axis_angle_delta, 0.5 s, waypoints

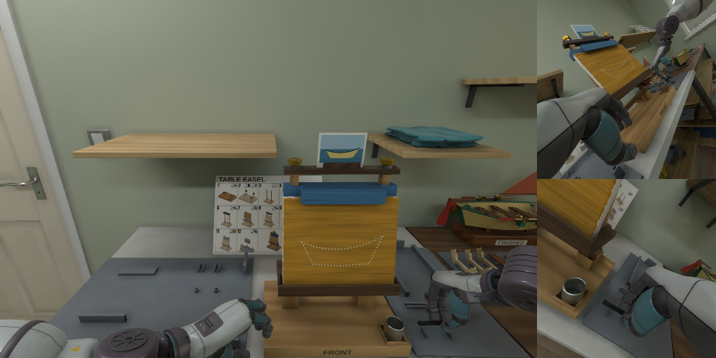R 679 -413 873, -1 0 -100, 100 1 -1, 4, tips 21 46 152, 34 70 155, 8 70 154. L 613 34 892, 38 -37 -85, -60 60 -53, 38, tips 22 -29 154, 34 -87 155, 9 -87 155. Base. Head 0 20. Camera 242 0 1389, 94 0 -34, 0 -100 0

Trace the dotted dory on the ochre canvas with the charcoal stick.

right position: -7.7 7.7 4.4; rotation: 0.03 0.00 1.00 17.9; gripper: 0.0; thumb: 0.4 3.0 -1.4; index: -0.4 -1.8 -0.7; middle: -0.1 -1.6 -0.8
left position: 0.0 0.0 0.0; gripper: 3.8; thumb: 0.0 0.0 0.0; index: 0.0 0.1 0.0; middle: 0.0 0.0 0.0
base: 0.0 0.0 0.0
head: -0.1 0.1
